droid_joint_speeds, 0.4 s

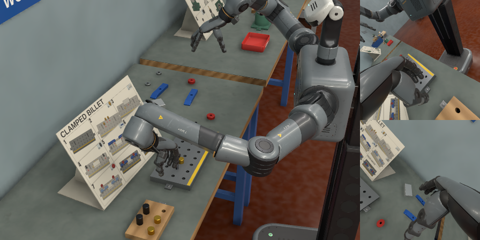R joints 65 82 -25 117 -97 95 -132, 471 -183 1165, 0 0 -100, 100 0 0, 96, tips 17 -13 122, 29 106 124, 6 107 125, -18 107 121. L joints 56 74 -39 77 124 -109 -93, 530 372 1009, 0 -2 -100, 46 89 -2, 37, tips 16 -20 124, 26 -73 125, 6 -73 124, -15 -73 121. Torso joints 619. Camera 266 1570 2025, 15 -81 -56, -98 -18 -1

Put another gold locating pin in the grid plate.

[0.01, 0.00, 0.00, 0.00, 0.00, 0.01, 0.00, 0.00, 0.000, 0.000, 0.000, 0.000, 0.000, 0.000, 0.000, 0.000, 0.000, 0.000, 0.000, 0.000, -0.02, -0.02, -0.10, -0.66, -0.16, 0.00, -0.38, 0.61, 0.000, 0.000, 0.000, 0.000, 0.000, 0.000, 0.000, 0.000, 0.000, 0.000, 0.000, 0.000, -0.002]
